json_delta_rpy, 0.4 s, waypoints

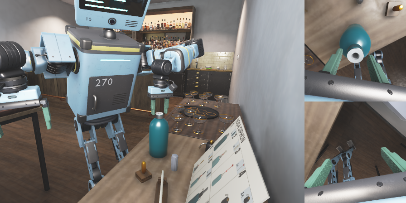R 334 -416 267, -7 8 -99, -29 -95 -5, 110. L 379 93 227, -1 0 -100, -32 -95 0, 55. Base. Camera 917 -438 480, -72 64 -26, 66 75 2

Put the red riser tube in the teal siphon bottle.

{"right": {"position": {"x": 13.4, "y": 63.9, "z": -52.4}, "rotation": {"roll": -1.3, "pitch": -1.0, "yaw": 9.9}}, "left": {"position": {"x": 0.2, "y": 0.2, "z": -0.2}, "rotation": {"roll": 0.0, "pitch": 0.1, "yaw": 0.0}, "grip": 0.51}}
